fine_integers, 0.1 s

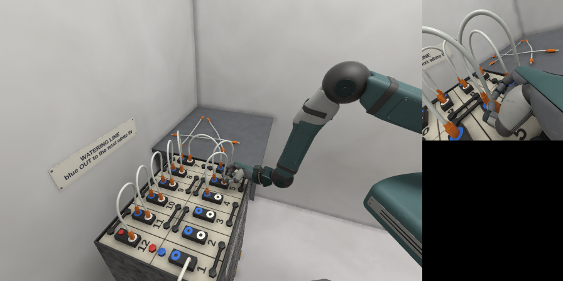R 420 520 909, -3 90 -44, 100 3 0, 0, tips 18 37 105, 19 54 107, 6 45 63. Base. Camera -173 637 1479, 83 -11 -54, -13 -99 -1
41964,51991,90947,-15061,-15557,-9357,0,1750,3696,10477,1893,5391,10739,650,4510,6259,0,0,0

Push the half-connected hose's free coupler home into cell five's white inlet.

41932,52093,90836,-15060,-15555,-9357,0,1947,5297,9586,2191,3894,9647,650,4510,6458,8,0,-4
